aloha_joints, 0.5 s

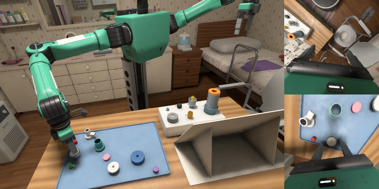R joints 101 98 -117 93 -92 74 -94, 385 -700 76, -1 1 -100, 100 -1 -1, 57. L joints 120 39 -102 91 -67 97 -129, 597 211 414, 0 0 -100, 0 100 0, 110. Torso joints 645. Base. Camera 927 -697 579, -69 49 -53, 62 78 -8
[2.101, 0.683, -1.774, 1.595, -1.161, 1.699, -2.246, 1.00, 1.762, 1.717, -2.048, 1.615, -1.607, 1.287, -1.649, 0.52, 0.645, 0.000, 0.000, 0.000]

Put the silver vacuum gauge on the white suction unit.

[2.101, 0.683, -1.774, 1.595, -1.161, 1.699, -2.245, 1.00, 1.740, 1.709, -2.064, 1.597, -1.608, 1.248, -1.672, 0.52, 0.645, 0.000, 0.000, 0.000]
